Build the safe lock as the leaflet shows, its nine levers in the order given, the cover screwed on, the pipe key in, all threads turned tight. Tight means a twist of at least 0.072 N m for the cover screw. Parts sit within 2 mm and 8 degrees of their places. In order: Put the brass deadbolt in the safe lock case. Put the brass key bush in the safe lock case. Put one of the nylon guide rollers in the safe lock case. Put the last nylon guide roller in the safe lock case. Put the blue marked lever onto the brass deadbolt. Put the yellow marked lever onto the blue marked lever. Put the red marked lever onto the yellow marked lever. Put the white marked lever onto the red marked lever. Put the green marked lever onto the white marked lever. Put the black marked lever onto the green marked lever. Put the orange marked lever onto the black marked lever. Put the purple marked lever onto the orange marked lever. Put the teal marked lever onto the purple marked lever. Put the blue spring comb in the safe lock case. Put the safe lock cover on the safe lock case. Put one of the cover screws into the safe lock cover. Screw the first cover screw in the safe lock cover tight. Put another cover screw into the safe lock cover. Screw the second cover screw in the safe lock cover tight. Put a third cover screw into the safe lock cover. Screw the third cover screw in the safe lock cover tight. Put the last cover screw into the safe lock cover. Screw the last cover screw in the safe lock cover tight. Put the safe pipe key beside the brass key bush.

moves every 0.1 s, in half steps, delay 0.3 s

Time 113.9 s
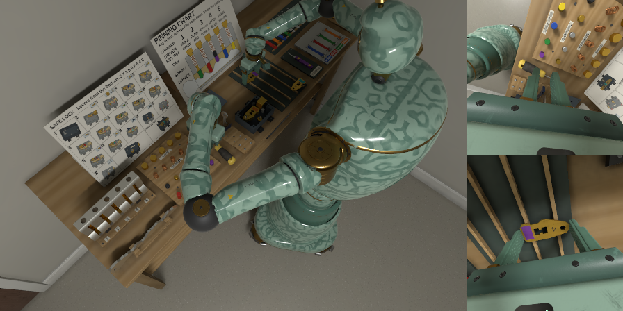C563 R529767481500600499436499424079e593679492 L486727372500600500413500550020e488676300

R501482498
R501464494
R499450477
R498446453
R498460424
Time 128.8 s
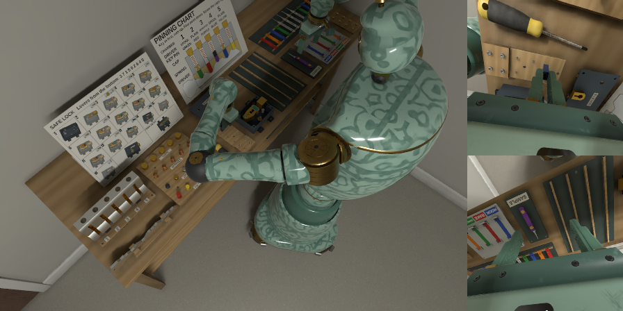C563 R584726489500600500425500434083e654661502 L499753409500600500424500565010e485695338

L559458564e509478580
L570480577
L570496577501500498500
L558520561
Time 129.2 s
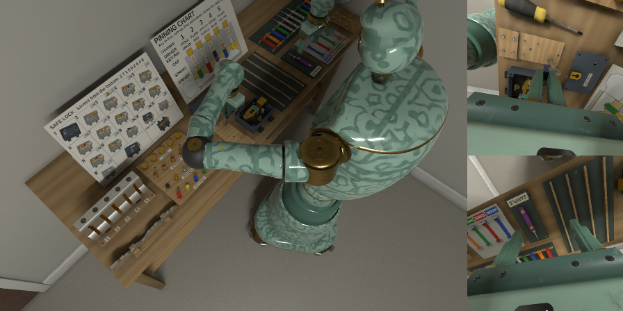C563 R584726489500600500425500434083e654661502 L505738415500600500424500565010e483685344

L542540543
L521554520
L506558506
L500552500
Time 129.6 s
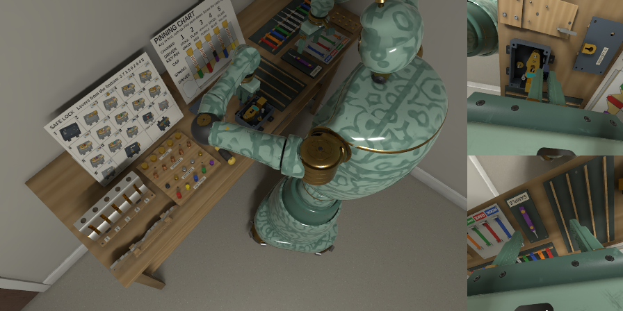C563 R584726489500600500425500434083e654661502 L518740430501600499424501565010e488684363

L501540498
L501520498
hold
L500500500
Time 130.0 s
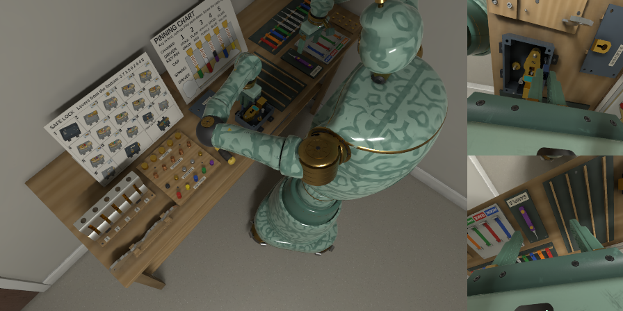C563 R584726489500600500425500434083e654661502 L520751432501600500424501565010e491692365

hold
hold
L501502498498500499500
L499504497
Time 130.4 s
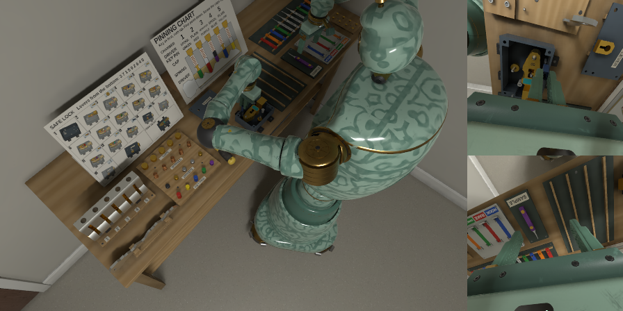C563 R584726489500600500425500434083e654661502 L520753432501600500424501565010e491694365

hold
hold
hold
L501502498
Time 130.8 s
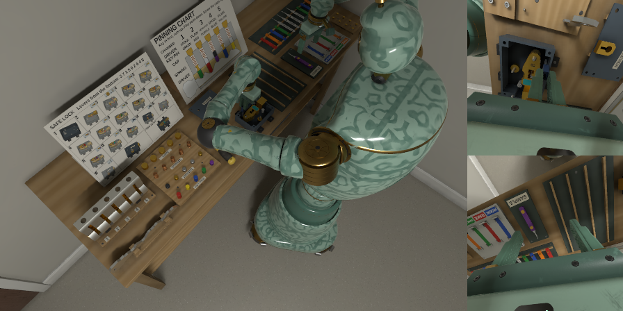C563 R584726489500600500425500434083e654661502 L520753431501600499424502565010e491694365

L500506500498498499500
L500510500
L500510500
L501510498
L501512498
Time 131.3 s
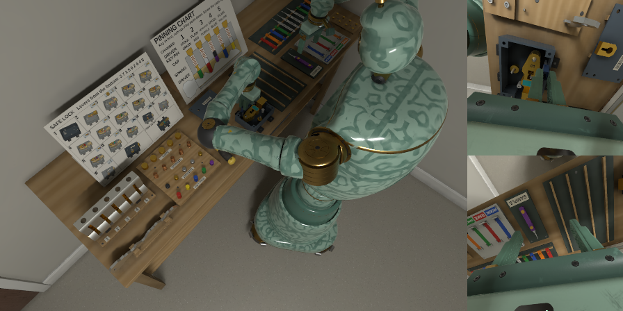C563 R584726489500600500425500434083e654661502 L520754431502600498423502564010e492695365

L501514498
L502516501
L502516501e506518497
L501516498
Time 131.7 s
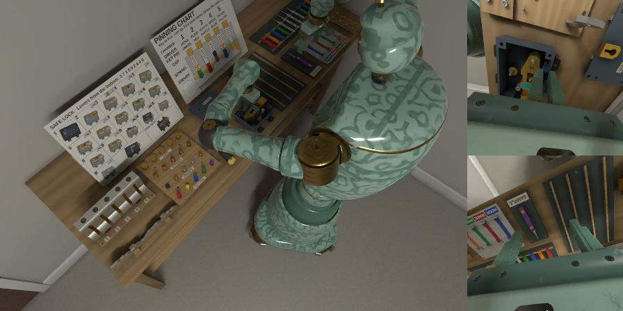C563 R584726489500600500425500434083e654661502 L520757431502600498423502564010e492696365

L501512498
hold
L500502500
hold
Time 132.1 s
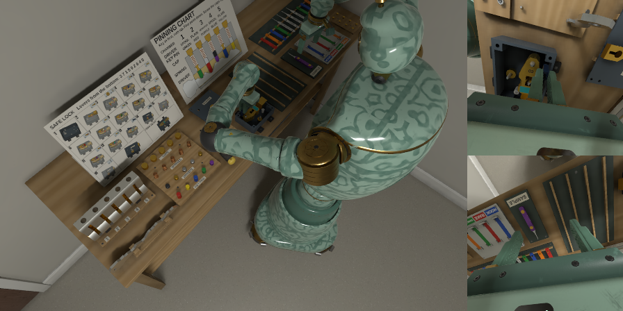C563 R584726489500600500425500434083e654661502 L520761431502600498423502564010e493699365

hold
hold
L501498498500500500509
hold
hold
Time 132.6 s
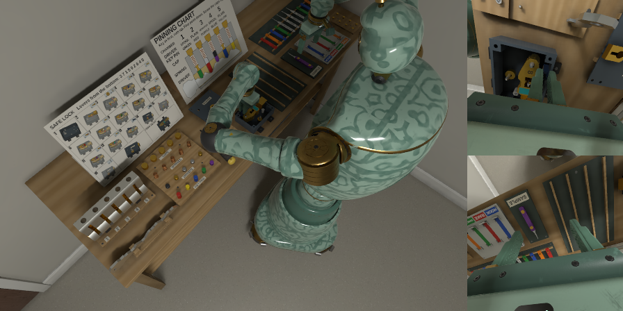C563 R584726489500600500425500434083e654661502 L520761431502600498423502564010e494700365

L500500500
L500494500
L500484500
L500478500
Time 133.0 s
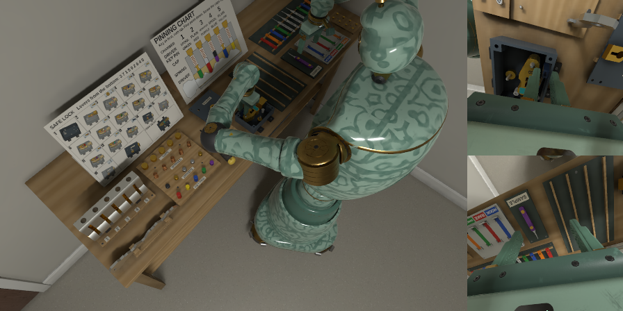C563 R584726489500600500425500434083e654661502 L520761431502600498423502564019e493700365

L501480498
L501486498
L500492500
hold
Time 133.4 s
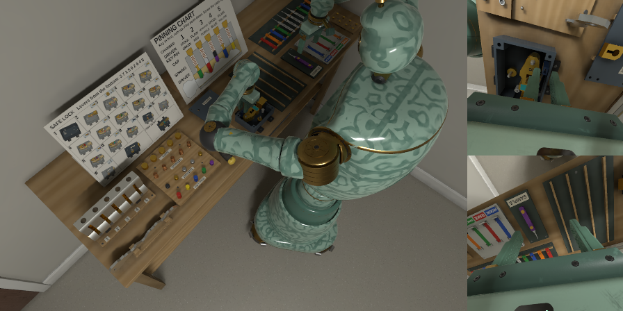C563 R584726489500600500425500434083e654661502 L520758431502600498423502564019e493698365

hold
hold
L493488501502518501520
L483478502503538499500
L465480506501556498500
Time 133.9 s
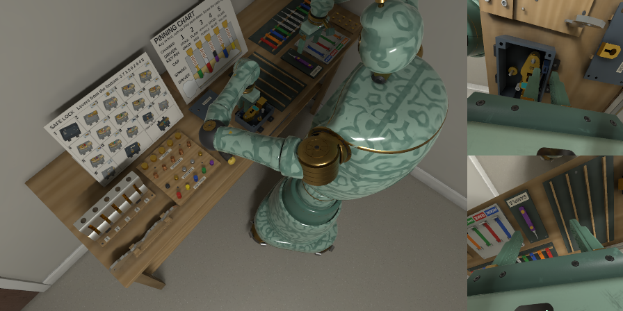C563 R584726489500600500425500434083e654661502 L520757431502600498423502564019e492697365

L449490511500568500500
L438496514502580501500
L431498515504588502500
L426502515504592502500
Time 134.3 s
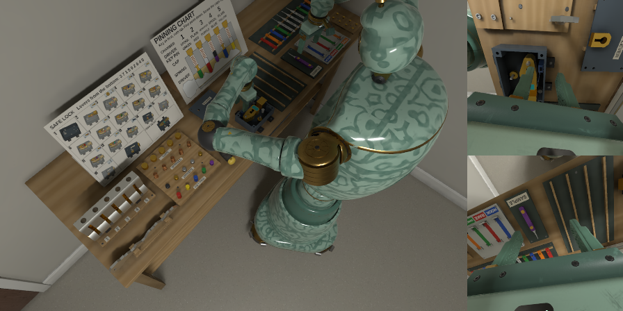C563 R584726489500600500425500434083e654661502 L516754432502600499441502581039e492696364

L429506514502592501500
L439512512501584503500
L449520511503574504500
L467528507504562502500
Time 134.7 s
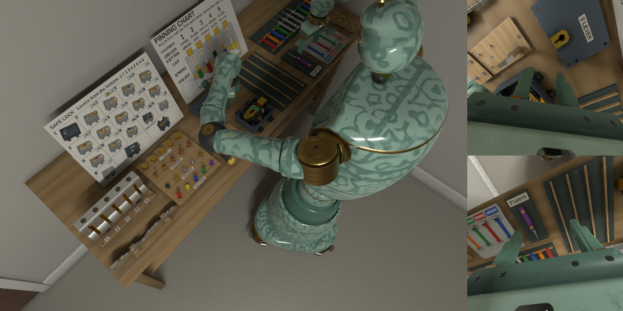C563 R584726489500600500425500434083e654661502 L501753435501600499500501600039e492698364

L482530504502548501500
L493520501501528503500
hold
L500500500
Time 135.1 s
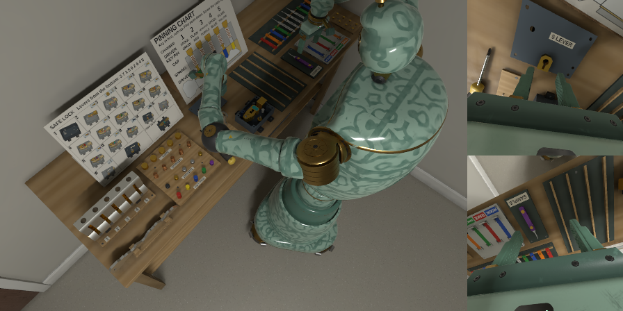C563 R584726489500600500425500434083e654661502 L491757438501600500552500585039e495702365

hold
L500502500
L502514501
L503526499
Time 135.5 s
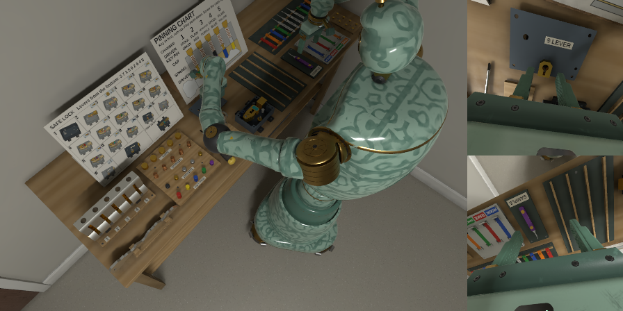C563 R584726489500600500425500434083e654661502 L489760438500600500563500578039e495703366

L501530498
L500526500
L500518500500498500500
L501510498
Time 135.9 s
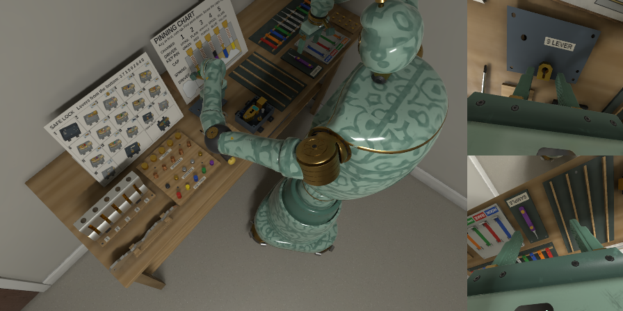C563 R584726489500600500425500434083e654661502 L490764438500600500562500578039e496705366

L501504498500500500500
hold
hold
hold
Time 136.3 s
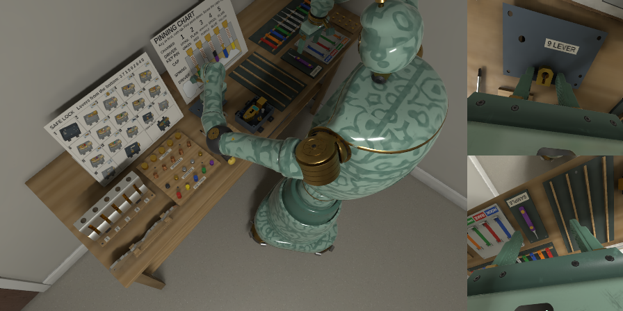C563 R584726489500600500425500434083e654661502 L490768438500600500562500579039e498706366

L500498500500500500462
hold
hold
hold
hold
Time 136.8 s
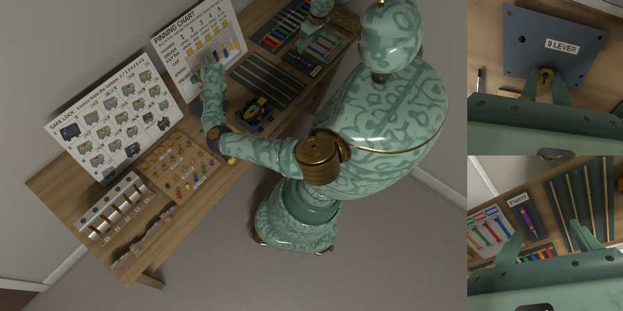C563 R584726489500600500425500434083e654661502 L490768438500600500562500578024e498707366

hold
L500482500
L501464498
L505442498
L514428496
L529418493
L550418488500502500500
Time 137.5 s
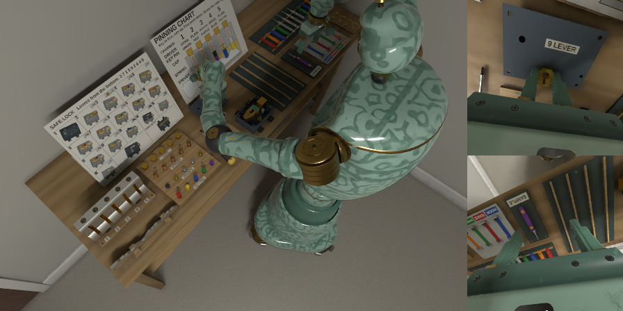C563 R583726489500600500425500434083e654661502 L490764438501600500562500578024e497705366

L571430482
L589446478500502500500
L600466475
L605482475498502499500
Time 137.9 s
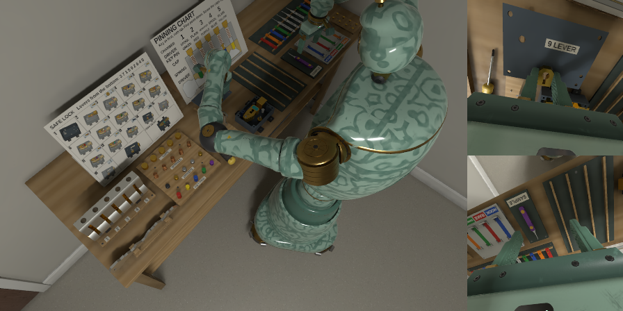C563 R583726489500600500425500434083e654661502 L495749436500600500562500578024e492698364

L607496474
L602508476501502498500e511510517
L592526477501502498500e516526516
L574540481e520534513
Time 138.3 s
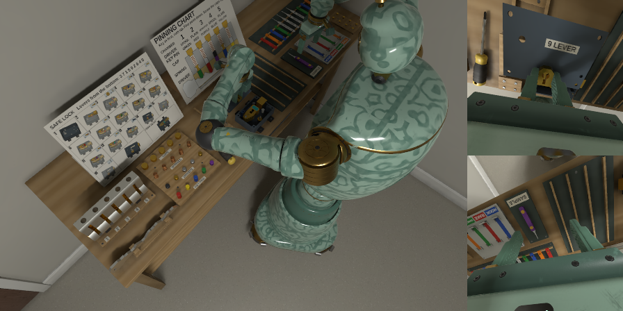C563 R584726489500600500425500434083e654661502 L516741431500600500563500578024e491693364

L552548487500502500500
L532548492
L516542495
L506532497
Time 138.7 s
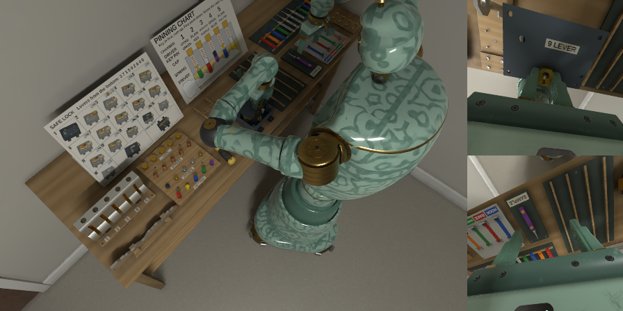C563 R584726489500600500425500434083e654661502 L534747427500600500564500577024e494697367

L504516497
L501502498
hold
hold
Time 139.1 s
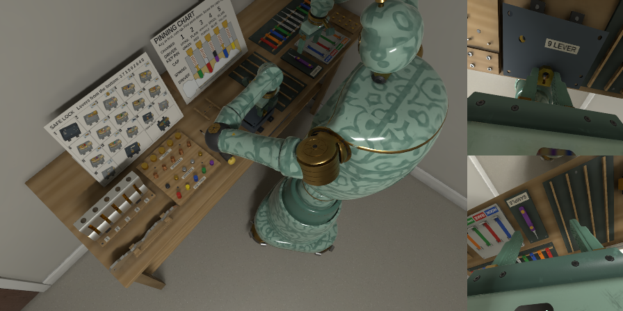C563 R584726489500600500425500434083e654661502 L539756426500600500564500577024e497704367

L500500500
L500502500
hold
hold
